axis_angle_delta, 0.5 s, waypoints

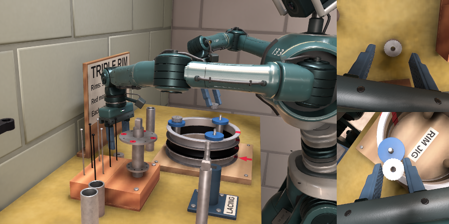R 300 -93 168, -38 32 -87, 64 77 0, 34. L 565 105 57, -9 2 -100, 32 95 -1, 57. Base. Camera 176 1013 456, 24 -93 -29, -96 -26 4

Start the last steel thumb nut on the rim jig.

right position: -2.4 1.9 -0.6; gripper: 0.0
left position: 0.0 0.0 0.1; rotation: -0.17 -0.46 -0.87 0.8
base: 0.0 0.0 0.0
